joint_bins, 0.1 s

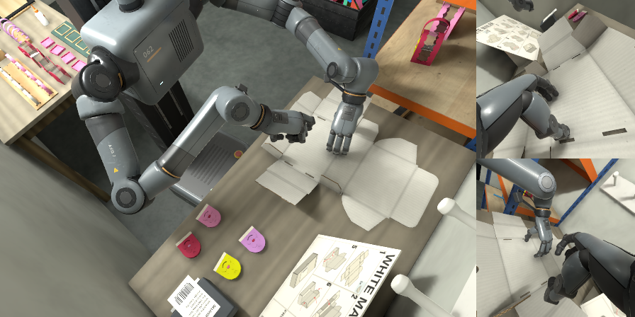R joints 39 42 -42 127 36 -75 37, 534 -14 153, 14 9 -99, 81 56 17, 29, tips 17 15 108, 27 78 109, 6 44 74, -13 40 67. L joints 45 42 -39 86 84 -69 -43, 617 117 19, 1 -1 -100, -21 98 -1, 66, tips 17 -5 123, 27 -88 124, 6 -88 125, -16 -88 121. Torso joints 551. Base. Camera 741 -410 869, -37 32 -87, 82 55 -15

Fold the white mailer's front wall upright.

123 125 122 133 110 122 143 78 128 128 128 128 128 128 128 128 128 128 128 128 128 128 128 128 128 128 128 136 128 127 129 128 128 128 128 128 128 128 128 128 128 128 128 128
